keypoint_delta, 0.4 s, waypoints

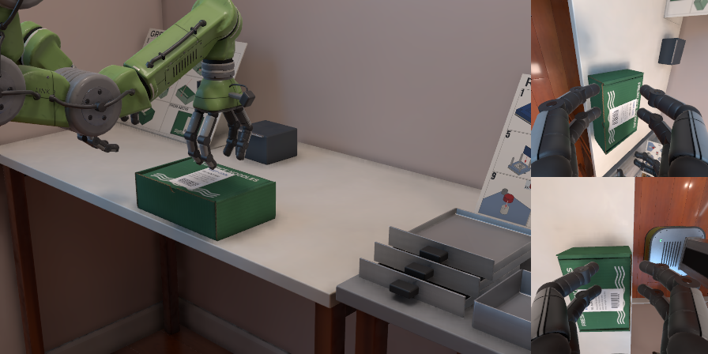R -88 430 1367, -1 100 1, -70 0 -71, 53, tips 18 -35 147, 18 34 147, -18 34 147, -18 -35 147. L -301 417 1496, 47 75 47, 53 -66 53, 52, tips 19 34 147, 18 -34 147, -18 -34 147, -18 34 147. Base. Camera 1373, 0 33 95, 100 1 0

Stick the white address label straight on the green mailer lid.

R529493461503500501497499495t500499501i500500500m500501500r500500500 L500500500502498502498504497i500500500m500501500r500500500 B500500500
